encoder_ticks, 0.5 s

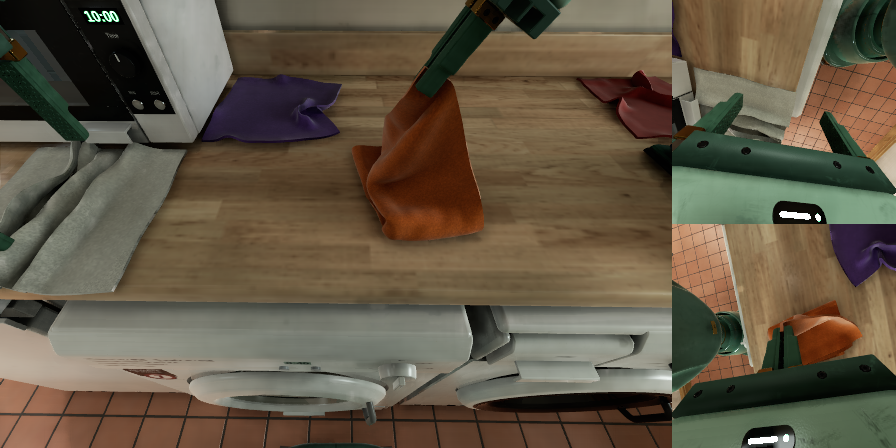R joints 99 30 -45 97 154 -134 33, 495 -97 1108, -1 49 -87, 100 -1 -2, 3. L joints 154 62 -103 128 164 -121 17, 372 254 1085, 11 0 -99, -99 1 -11, 108. Torso joints 217. Base. Head 0 52. Camera 197 0 1243, 62 0 -79, 0 -100 0
3180,2389,1536,3157,3798,524,2427,3,3804,2751,875,3507,3915,668,2246,108,217,0,0,2048,2049,2636

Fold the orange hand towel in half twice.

3201,2411,1479,3144,3772,594,2356,1,3760,2757,869,3521,3864,698,2230,108,233,0,0,2048,2049,2636
